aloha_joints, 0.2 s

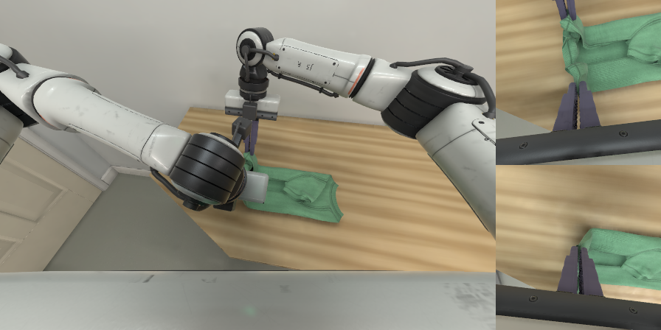R joints 88 8 -85 68 -83 97 -108, 477 -6 879, -19 4 -98, -20 -98 0, 4. L joints 94 18 -95 133 -111 90 105, 339 21 880, 38 -7 -92, -20 -98 0, 5. Torso joints 303. Base. Head 0 54. Camera 143 0 1262, 59 0 -81, 0 -100 0
[1.649, 0.319, -1.664, 2.329, -1.946, 1.570, 1.829, 0.04, 1.532, 0.142, -1.488, 1.193, -1.448, 1.690, -1.880, 0.03, 0.303, 0.000, 0.000, 0.000, -0.001, 0.944]

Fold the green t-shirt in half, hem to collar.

[1.673, 0.242, -1.605, 2.266, -1.869, 1.596, 1.829, 0.02, 1.554, 0.207, -1.468, 1.244, -1.416, 1.732, -1.884, 0.02, 0.303, 0.000, 0.000, 0.000, 0.001, 0.943]
